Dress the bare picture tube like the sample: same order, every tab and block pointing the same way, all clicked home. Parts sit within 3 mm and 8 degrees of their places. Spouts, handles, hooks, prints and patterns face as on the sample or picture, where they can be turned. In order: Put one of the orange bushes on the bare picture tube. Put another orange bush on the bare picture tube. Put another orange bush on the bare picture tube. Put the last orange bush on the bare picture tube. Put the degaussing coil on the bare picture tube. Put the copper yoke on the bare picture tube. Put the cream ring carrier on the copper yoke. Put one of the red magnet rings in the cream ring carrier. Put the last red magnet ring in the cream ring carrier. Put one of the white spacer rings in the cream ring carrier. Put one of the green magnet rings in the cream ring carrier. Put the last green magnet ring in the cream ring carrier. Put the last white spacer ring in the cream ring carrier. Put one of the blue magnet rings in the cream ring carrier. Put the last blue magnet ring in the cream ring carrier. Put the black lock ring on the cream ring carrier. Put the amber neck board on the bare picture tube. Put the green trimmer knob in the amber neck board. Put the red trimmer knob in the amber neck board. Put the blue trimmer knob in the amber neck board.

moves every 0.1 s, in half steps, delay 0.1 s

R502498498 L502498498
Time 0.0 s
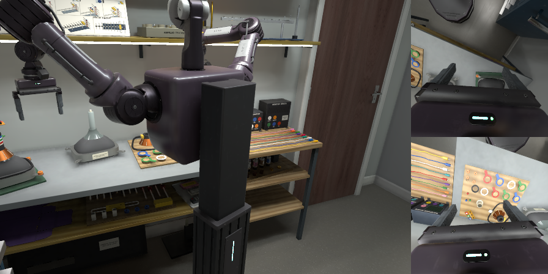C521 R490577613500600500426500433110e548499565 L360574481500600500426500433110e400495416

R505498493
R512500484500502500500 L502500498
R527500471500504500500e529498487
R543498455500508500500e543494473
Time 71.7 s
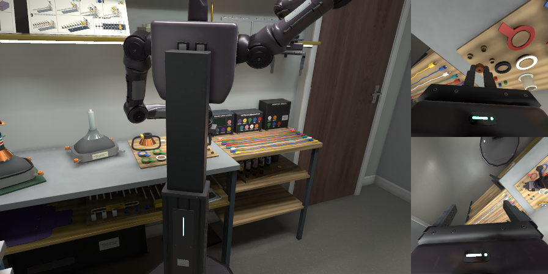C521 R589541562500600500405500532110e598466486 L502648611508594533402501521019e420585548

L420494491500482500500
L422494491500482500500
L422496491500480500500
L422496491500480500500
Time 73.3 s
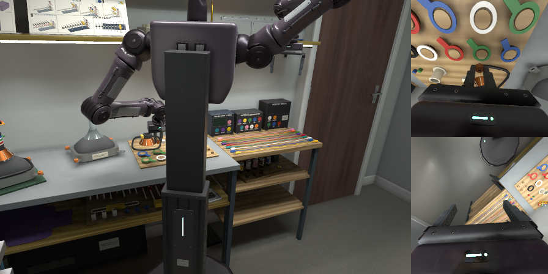C521 R589541562500600500405500532110e598466486 L434644604488594532407501464019e395576511

L422494491500480500500e508494465
L424494491500482500500e510496469
L422496491500482502500
L422496491500480502500
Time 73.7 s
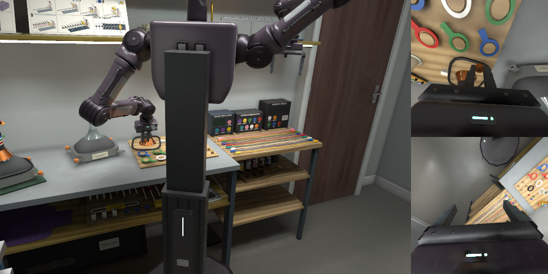C521 R589541562500600500405500532110e598466486 L417643602483594530413501451019e397575503

L422494491500480500500
L424496491500482500500
L428496490500484500500
L435498492500484500500
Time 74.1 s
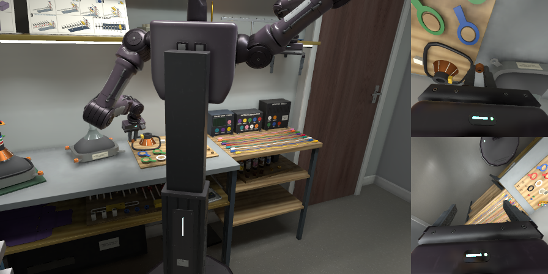C521 R589541562500600500405500532110e598466486 L400642600480594528421501439019e403576499

L445510492500486500500
L455522493500488502500e482492504
L473532497e472488505
L488536497500498500500e479490507
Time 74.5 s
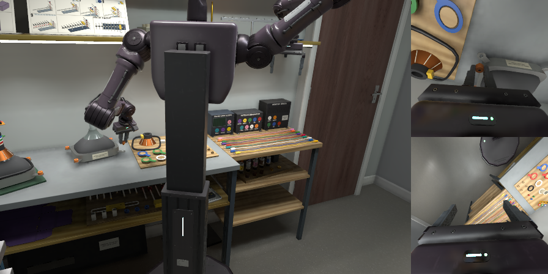C521 R589541562500600500405500532110e598466486 L390647599477594526426500432019e401576499

L496530496
L500522498
hold
L502502498
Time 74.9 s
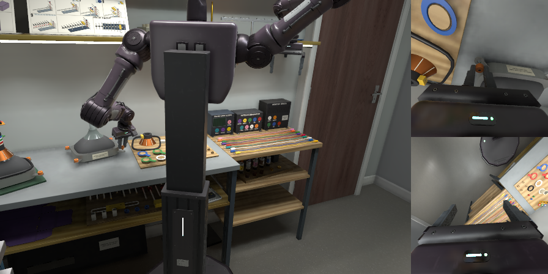C521 R589541562500600500405500532110e598466486 L390652599477594525427500432019e399575500

hold
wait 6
L502498500
hold
hold
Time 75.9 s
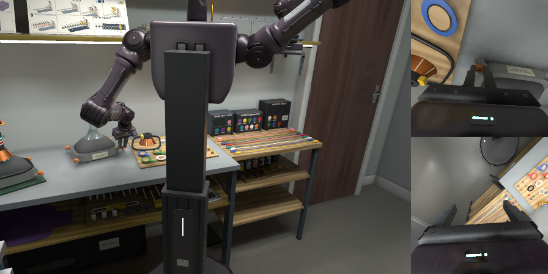C521 R589541562500600500405500532110e598466486 L390652599477594526426500432019e399575500

L500500498
hold
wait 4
L500506498
L498512498
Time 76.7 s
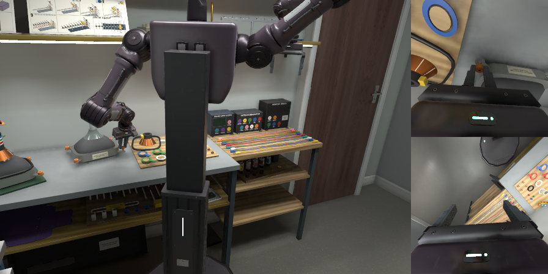C521 R589541562500600500405500532110e598466486 L390653599477594525426500432019e399575501

L498514500
L500514500
L500512498
L500510498
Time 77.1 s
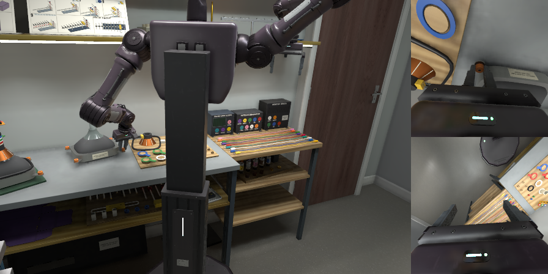C521 R589541562500600500405500532110e598466486 L390656599477594526427500432019e398574501

L500506498
L502506498498500500500
hold
hold
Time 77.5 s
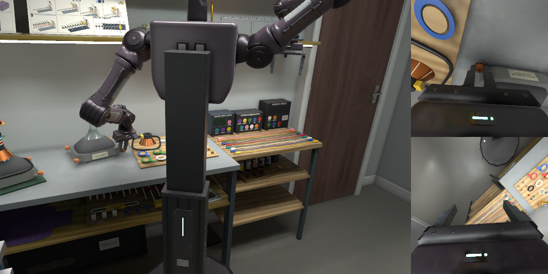C521 R589541561500600500405500532110e598466486 L390656599476594525427500432019e398575502

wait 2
L500512498
L500520498
L500526498
L500532500
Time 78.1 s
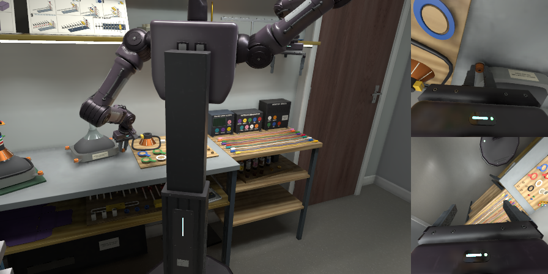C521 R589541561500600501405500532110e598466486 L390656599476594526427499432019e398574502

hold
hold
L500522498
L500512498
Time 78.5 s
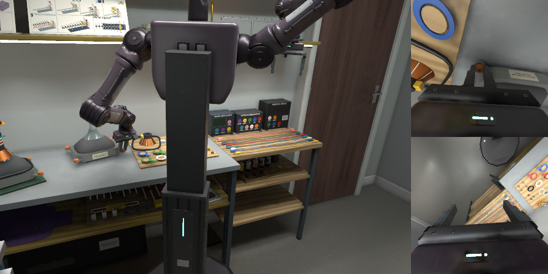C521 R589541561500600501405500532110e598466486 L390656599476593526427500432019e398575502

L500502498
L502494498
L502492498
hold
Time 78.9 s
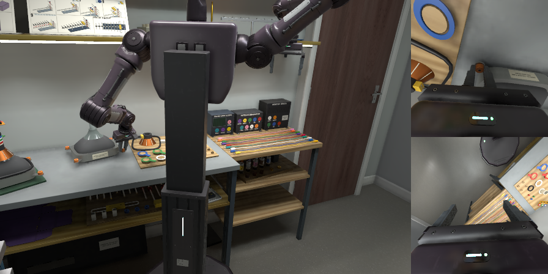C521 R588541562500600500405500532110e598466486 L390656599477594525427500432019e399575502

hold
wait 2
L502492500500500500510
hold
hold
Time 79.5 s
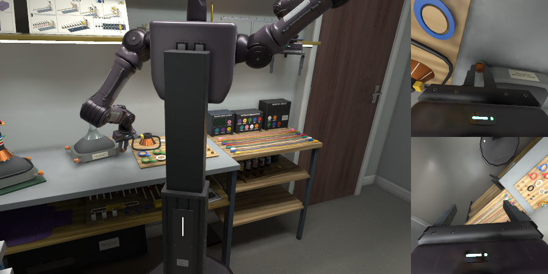C521 R588541562500600500405500532110e598466486 L390656599476594525427499432019e399575502

hold
hold
hold
L498502496
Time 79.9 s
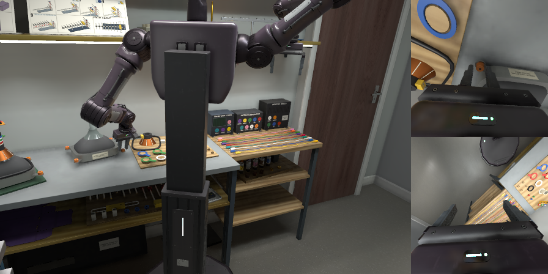C521 R589541561500600500405500532110e598466486 L390655600476594525427500432029e399575502

hold
hold
hold
L500490498
L500476498
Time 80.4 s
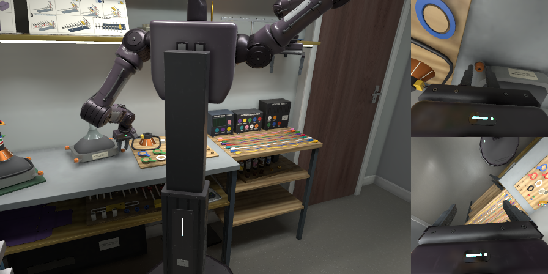C521 R589541562500600500405500532110e598466486 L390655599477594525427500432029e399575501

L502456500e509502493
L502442502
L499446510502494500500
L500458520502486502500
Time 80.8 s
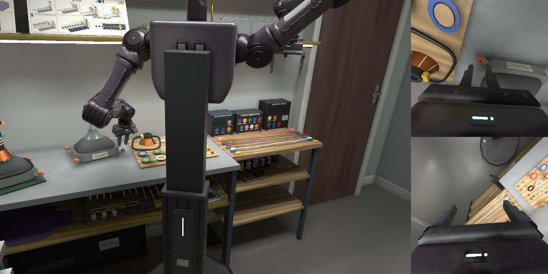C521 R589541562500600500405500532110e598466486 L390645600476594525427500432029e404577501

L500472534502478504500
L501482546505472505500
L500488554505468507500
L499490557505466507500
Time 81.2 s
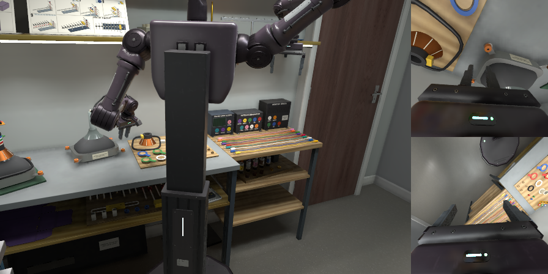C521 R589541562500600500405500532110e598466486 L390640609469592523441500419029e404580510

L501490556505466507500
L502492554505466507500
L502496548503470506500
L501498538503476506500
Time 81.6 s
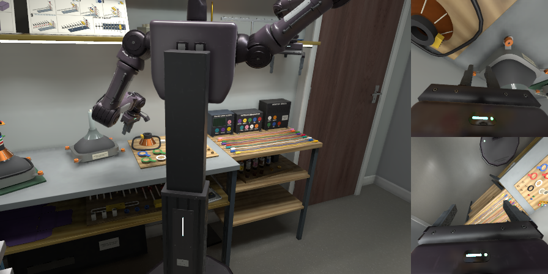C521 R589541562500600500405500532110e598466486 L390638622459590516464499407029e401581526

L501498524502484504500
L500496514502490502500
hold
hold
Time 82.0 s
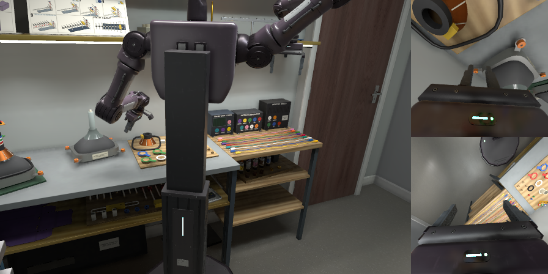C521 R589541562500600500405500532110e598466486 L391638627455588512475500403029e400581532

hold
hold
hold
B502494496
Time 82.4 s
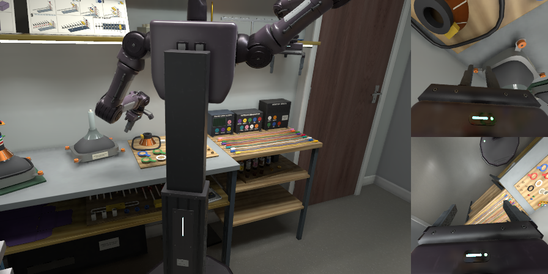C521 R589541562500600500405500532110e598466486 L391638627455588512475500403029e400581532

B505483488
B508470479
B510460472
B512452467
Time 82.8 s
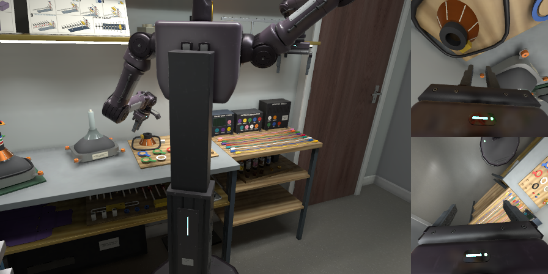C521 R603541557501600500407500537110e609466481 L409638634456589514469500405029e414581539

B513447464
B514445463
B513447464
B512451466
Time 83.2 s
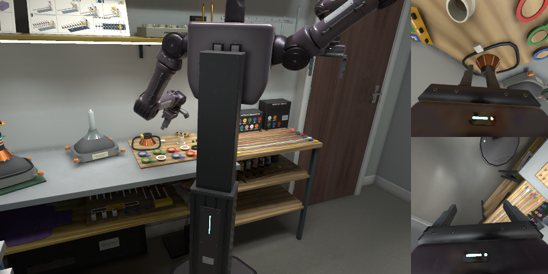C521 R635542546500600500412500548110e631466470 L451638644457588519458500409029e443581549

B511458470
B509467476
B506477484
B503489493
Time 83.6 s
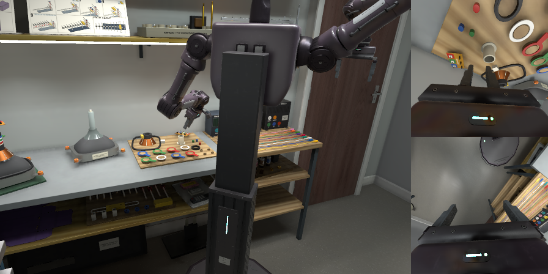C521 R654542536500600501416499554110e644466461 L478637648459588523452500412029e463581554

L492502501
hold
hold
hold
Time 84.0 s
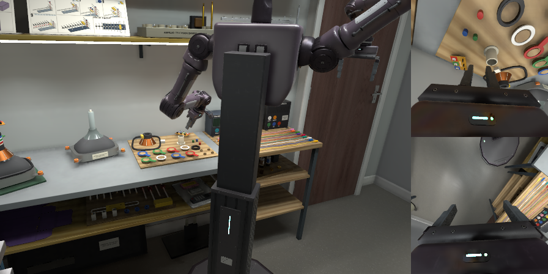C521 R652541537501600500416500554110e644466461 L476638649460589522452500412029e463581554

hold
hold
hold
hold
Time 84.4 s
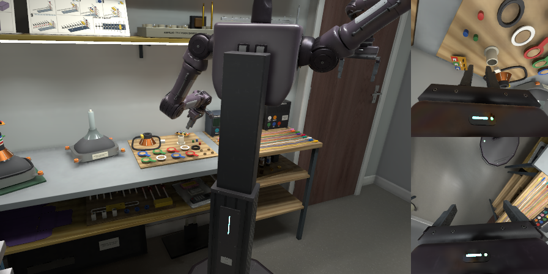C521 R654542537500600500416500554110e644466461 L478638649459588523451500413029e464581554

hold
L490500497500496500513
L483502496500492498500
L469504496500486496500
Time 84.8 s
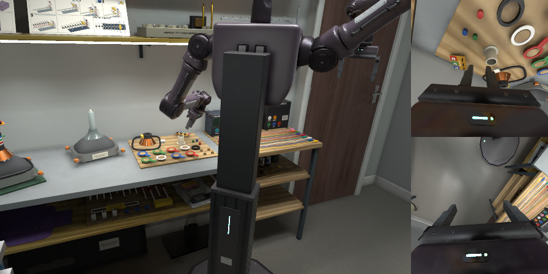C521 R653541537500600500416500554110e644466461 L476638649459589521454500411033e464581554

L455504495498478496500
L441506493497470494500
L431508492497466494500
L427508493499464494500
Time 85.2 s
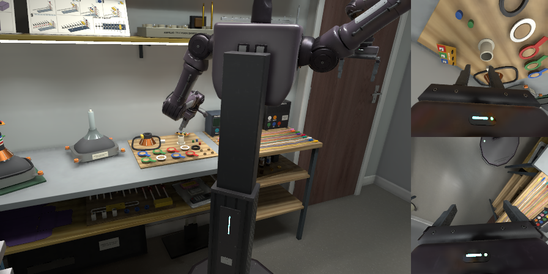C521 R654541537500600500416500554110e644466461 L463640647459591511474500403042e467582553

L427508493499462492500
L429508492499462492500
L431508492499466494500
L439510493502470496500
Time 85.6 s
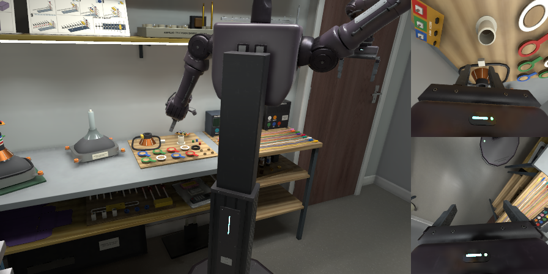C521 R653541537500600500416500554110e644466461 L448642646463593499502500400042e470583556

L449516494502474496500
L463534496500480498500
L475548497500488498500
L490542497
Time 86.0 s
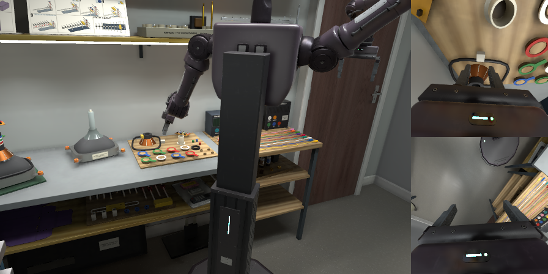C521 R653541537500600500416500554110e644466461 L439650645467594493518499402042e470582561

L498526498
L500510498
hold
hold
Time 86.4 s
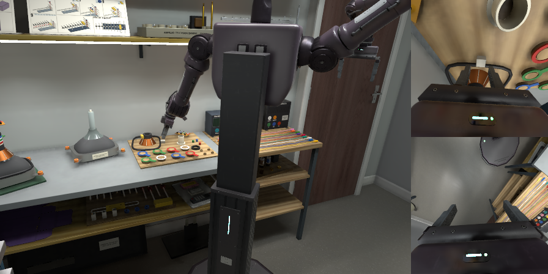C521 R653541537500600500416500554110e644466461 L438653645467594494518500402042e470582561

hold
L500500498
hold
hold
hold
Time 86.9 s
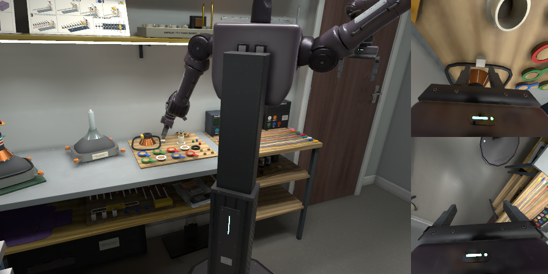C521 R653541537500600500416500554110e644466461 L438653645467594494518500402042e470582561

L502504498
L504512496
L504522496
L502530496502500502500
L502524498
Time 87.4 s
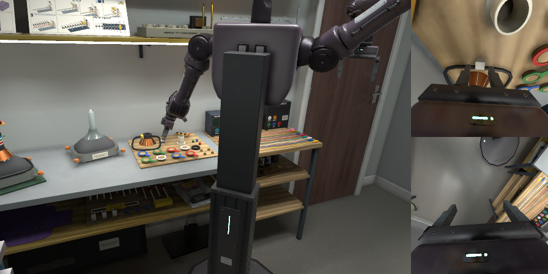C521 R653541537500600500416500554110e644466461 L439657645466594494518500402042e471582562

L500516498
hold
L500500498
L500498498500500500460
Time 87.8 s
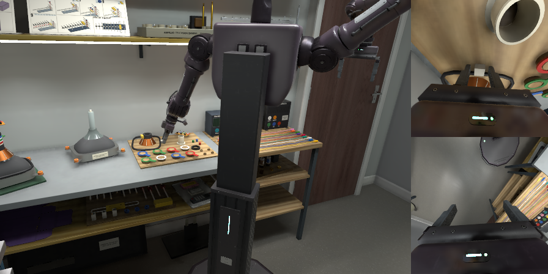C521 R653541537500600500416500554110e644466461 L439661645466594494518500402042e471582562

hold
hold
hold
hold
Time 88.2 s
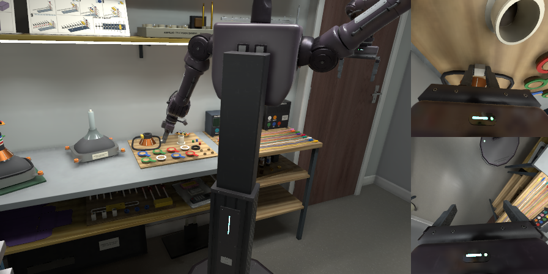C521 R653541537500600500416500554110e644466461 L439661645466594494518500402024e471582562

hold
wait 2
L500488498
L500474498
L500452498
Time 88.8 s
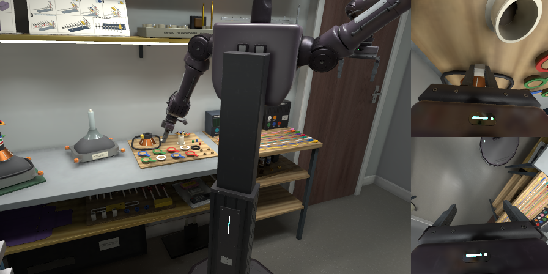C521 R653541537500600500416500554110e644466461 L439658645466594494518500402023e471582562

L500434496
L495420493500502502500
L488416485498506504500
L473428475499516508500
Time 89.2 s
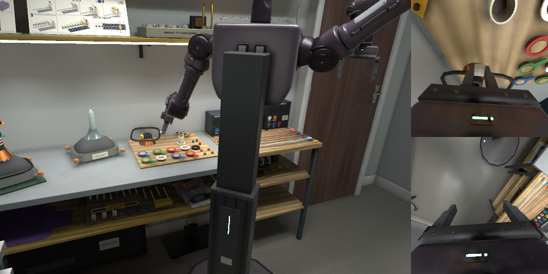C521 R653541537500600500416500554110e644466461 L438642643465593495516501401023e469583557

L459444463499524512500
L448448452498528514500
L441448447500530516500
L441446447502532516500
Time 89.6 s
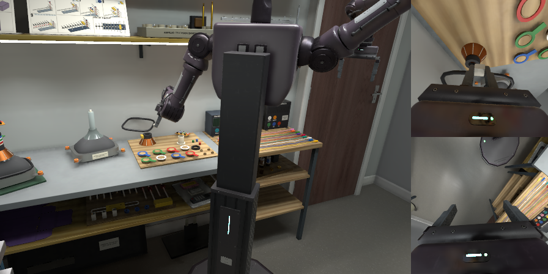C521 R653541537500600500416500554110e644466461 L427630634455589503494501400023e463582542

L441446447502532518500
L444446448502532518500e477480426
L444446448504532518500
L442444449506532515500
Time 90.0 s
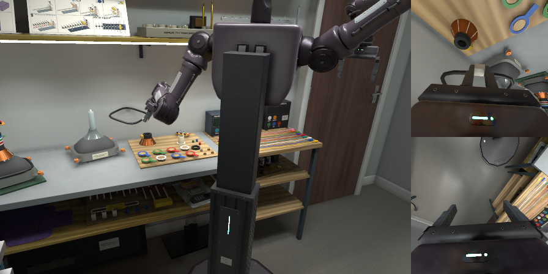C521 R653541537500600500416500554110e644466461 L414618622447583518468501405023e460578525

L444446448506532515500
L446446450508532515500
L446446450508530515500e513478438
L444452448508528513500e510476446
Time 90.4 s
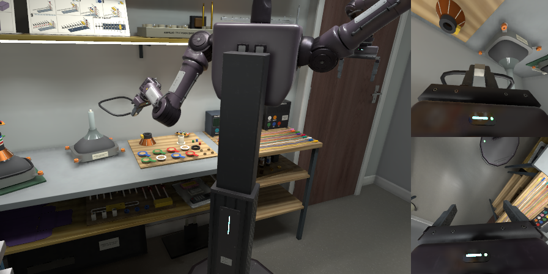C521 R653541537500600500416500554110e644466461 L402606611445575536445500416023e464575510

L441460447507526509500e507478455
L439474445507522507500e501478462
L439486445504516504500
L441494447502514502500
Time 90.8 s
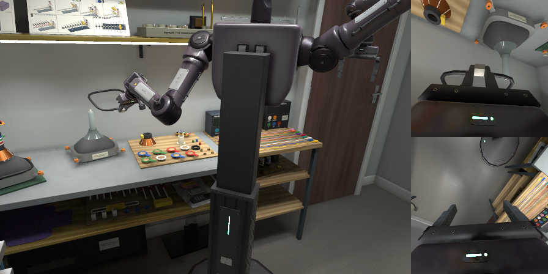C521 R653541536500600500416500554110e644466461 L389600599449571549431501427023e464570502

L444496450500512502500
L444498450500510502500
L446498452500510500500
L448504452500510500500
